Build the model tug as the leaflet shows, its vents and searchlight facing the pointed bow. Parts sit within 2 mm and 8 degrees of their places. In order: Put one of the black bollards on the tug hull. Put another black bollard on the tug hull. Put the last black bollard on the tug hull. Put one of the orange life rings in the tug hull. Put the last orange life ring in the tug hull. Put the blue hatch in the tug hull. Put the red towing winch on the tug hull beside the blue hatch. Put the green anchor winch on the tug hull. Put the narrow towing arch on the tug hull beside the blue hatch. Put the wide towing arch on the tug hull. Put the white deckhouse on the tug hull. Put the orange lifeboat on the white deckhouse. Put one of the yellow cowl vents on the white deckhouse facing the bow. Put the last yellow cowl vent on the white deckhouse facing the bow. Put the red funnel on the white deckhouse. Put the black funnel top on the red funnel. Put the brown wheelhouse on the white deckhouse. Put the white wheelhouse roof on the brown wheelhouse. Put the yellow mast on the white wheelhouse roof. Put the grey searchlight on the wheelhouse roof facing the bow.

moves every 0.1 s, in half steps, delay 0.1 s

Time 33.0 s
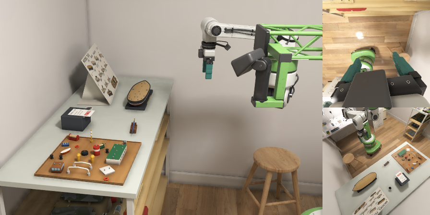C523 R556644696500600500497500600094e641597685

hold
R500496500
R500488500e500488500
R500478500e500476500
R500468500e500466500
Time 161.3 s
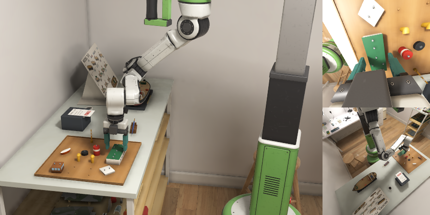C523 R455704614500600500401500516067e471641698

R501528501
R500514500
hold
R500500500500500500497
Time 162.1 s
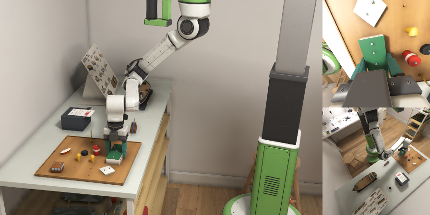C523 R455708614500600500401500516058e472642698

hold
R500500500500500500497
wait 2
R500480500
R500456500e487484506
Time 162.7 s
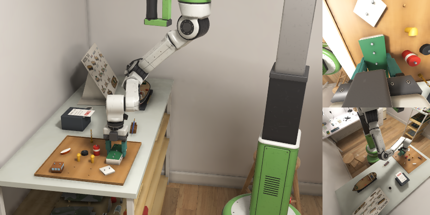C523 R455708614500600500401500516056e472641698

R500430503e481476509
R502414509e482474513
R503416527500502500500e490474528
R505430544500508500500e499474544
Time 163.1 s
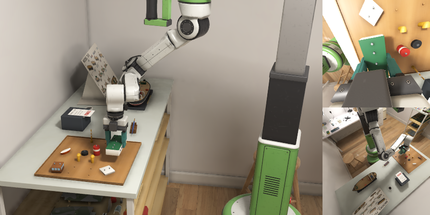C523 R455692616500600500401500516056e469636701

R506450557500520500500e501464558
R507468564500532500500e511468563
R508482571501538499500e531486564
R509490573501538499500
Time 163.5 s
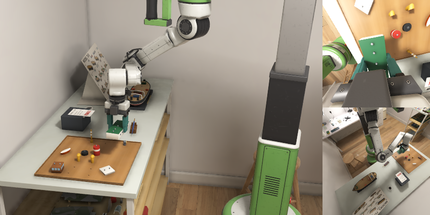C523 R456683629500600500405500533056e472631715

R508496571500538500500
R508498571500538500500
R506498573500538500500
R507500574500538500500
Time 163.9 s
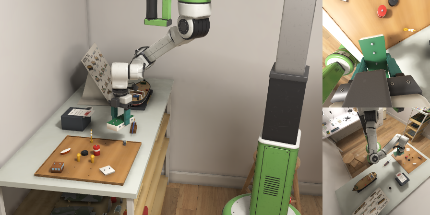C523 R458682644500600500419500558056e485632727

R507500574501540499500
R508500571501540499500
R508498571500538500500
R506498573500538500500
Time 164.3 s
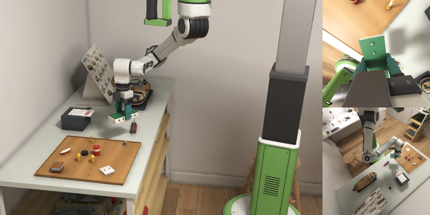C523 R459682660500600500439500579056e500633737

R506500573500538500500
R506500573501538499500e565490533
R507498574501538499500
R507498574500538500500
